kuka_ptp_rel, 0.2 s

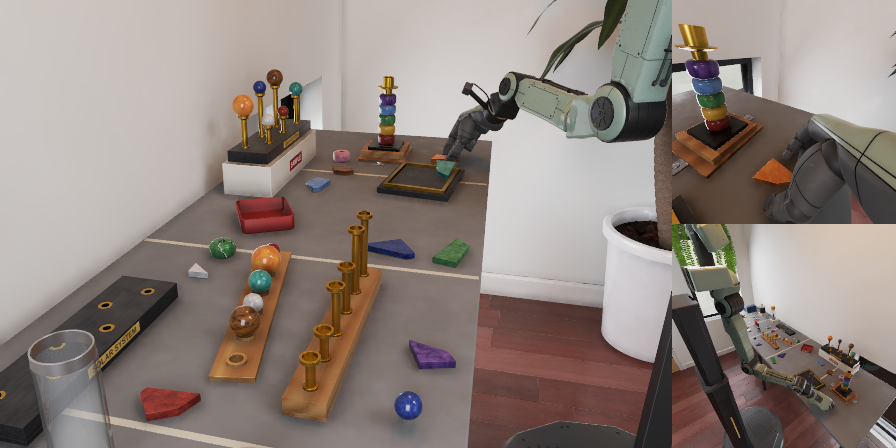R joints 65 2 91 13 -48 25, 385 -473 18, 49 3 -87, 8 -100 1, 39, tips 21 14 148, 20 93 149, 8 52 89, -13 49 79. Torso joints 768. Base. Camera 431 1057 452, 14 -91 -38, -99 -16 0

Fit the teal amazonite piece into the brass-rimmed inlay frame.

PTP_REL {A1 0.06, A2 -0.13, A3 1.62, A4 -0.22, A5 -1.45, A6 0.36}
GRIP(41.4)
SET_thumb({thumb_x -0.1, thumb_y 1.6, thumb_z 0.1})
